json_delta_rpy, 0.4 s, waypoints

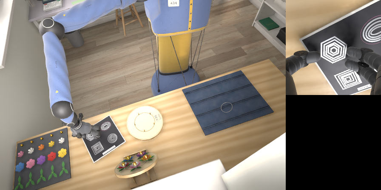R 782 -662 804, -1 1 -100, 0 100 1, 52, tips 0 -38 162, 15 36 164, -15 36 163. Base. Camera 1193 -225 1848, -53 -7 -84, 7 99 -13

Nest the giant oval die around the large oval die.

{"arm": {"position": {"x": -0.2, "y": 6.9, "z": 13.7}, "grip": 0.32, "thumb": {"thumb_x": 0.0, "thumb_y": 3.9, "thumb_z": -2.0}, "index": {"index_x": 0.0, "index_y": -1.0, "index_z": -1.0}, "middle": {"middle_x": 0.0, "middle_y": -1.6, "middle_z": -1.0}}}
